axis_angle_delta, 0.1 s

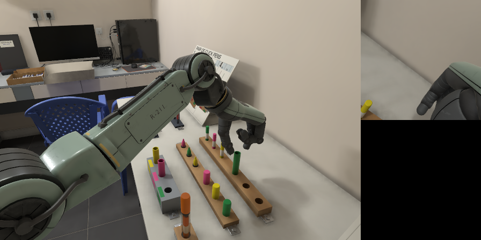R 550 487 115, 7 3 -100, 92 39 8, 16, tips 20 32 148, 20 80 150, 8 52 89, -13 48 79. Camera 435 -18 450, -7 89 -45, 100 7 -2

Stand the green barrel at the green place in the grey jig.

position: 0.0 0.0 -0.7; gripper: 1.6; thumb: 0.0 0.0 0.0; index: 0.0 0.0 0.0; middle: 0.0 0.0 0.0; ring: 0.0 0.0 0.0
